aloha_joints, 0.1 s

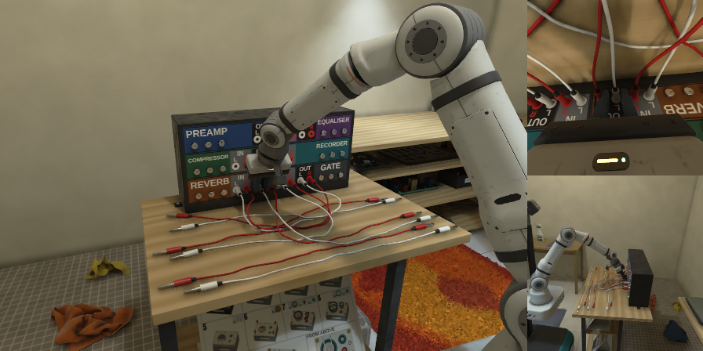R joints -26 26 98 -28 27 44, 687 244 60, 54 4 -84, -7 100 0, 21. Torso joints 300. Base. Camera -156 487 422, 90 -27 -35, -29 -96 -1
[-0.455, 0.451, 1.709, -0.483, 0.473, 0.763, 0.19, 0.300, 0.000, 0.000, 0.000]

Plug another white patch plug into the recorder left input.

[-0.457, 0.412, 1.737, -0.478, 0.486, 0.766, 0.19, 0.300, 0.000, 0.000, 0.000]
